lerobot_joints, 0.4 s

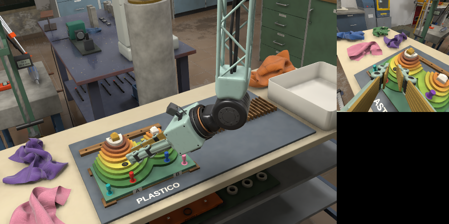R joints -42 55 123 19 -54 3, 749 524 129, 76 33 -56, 36 -93 -6, 24. Torso joints 240. Camera 116 1029 751, 59 -62 -52, -75 -65 -9
{"j1.pos": -41.8, "j2.pos": 54.8, "j3.pos": 123.2, "j4.pos": 18.8, "j5.pos": -54.4, "j6.pos": 3.3, "grip.pos": 14, "t1.pos": 240.3}

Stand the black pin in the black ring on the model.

{"j1.pos": -33.4, "j2.pos": 46.2, "j3.pos": 115.0, "j4.pos": 12.3, "j5.pos": -21.0, "j6.pos": 4.4, "grip.pos": 14, "t1.pos": 240.2}
